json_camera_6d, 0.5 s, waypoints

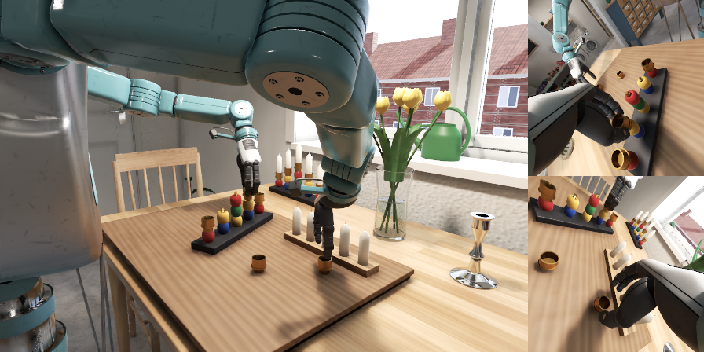R 123 138 690, 0 97 23, 4 -23 97, 52, tips 15 13 124, 24 80 125, 7 81 125. L -42 37 934, 0 98 22, -35 -21 91, 23, tips 16 -26 124, 24 -65 125, 6 -64 124. Base. Camera 374, 0 -97 -23
{"right": {"position": [0.123, 0.138, 0.690], "rotation": [-0.999, -0.006, 0.037, 0.037, -0.225, 0.974], "gripper": 0.052, "thumb": [0.015, 0.013, 0.124], "index": [0.024, 0.080, 0.125], "middle": [0.007, 0.081, 0.125]}, "left": {"position": [-0.042, 0.037, 0.934], "rotation": [-0.937, 0.080, -0.340, -0.350, -0.206, 0.914], "gripper": 0.023, "thumb": [0.016, -0.026, 0.124], "index": [0.024, -0.065, 0.125], "middle": [0.006, -0.064, 0.124]}, "base": [0.000, 0.000, 0.000]}

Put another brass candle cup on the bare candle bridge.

{"right": {"position": [0.124, 0.138, 0.691], "rotation": [-0.999, -0.007, 0.037, 0.037, -0.225, 0.974], "gripper": 0.052, "thumb": [0.015, 0.013, 0.124], "index": [0.024, 0.079, 0.125], "middle": [0.007, 0.081, 0.125]}, "left": {"position": [-0.042, 0.039, 0.936], "rotation": [-0.503, 0.195, -0.842, -0.864, -0.116, 0.490], "gripper": 0.036, "thumb": [0.016, -0.022, 0.124], "index": [0.024, -0.073, 0.125], "middle": [0.006, -0.072, 0.125]}, "base": [0.000, 0.000, 0.000]}
